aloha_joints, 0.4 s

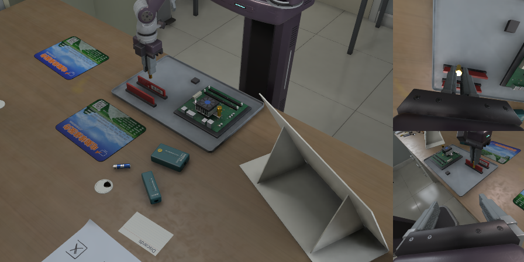R joints 57 23 41 122 67 51 -9, 275 -222 157, 40 70 -59, 88 -48 2, 94. L joints -28 52 22 68 0 38 33, 489 -43 76, 1 0 -100, -9 100 0, 15. Torso joints 705. Base. Camera 1269 980 1002, -51 -51 -69, -71 70 0
[-0.495, 0.902, 0.378, 1.180, -0.003, 0.671, 0.583, 0.15, 0.989, 0.405, 0.714, 2.131, 1.173, 0.896, -0.150, 1.00, 0.705, 0.000, 0.000, 0.000]

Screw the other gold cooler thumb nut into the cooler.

[-0.437, 0.760, 0.394, 1.289, 0.005, 0.695, 0.936, 0.08, 0.988, 0.404, 0.714, 2.131, 1.174, 0.896, -0.150, 1.00, 0.705, 0.000, 0.000, 0.000]
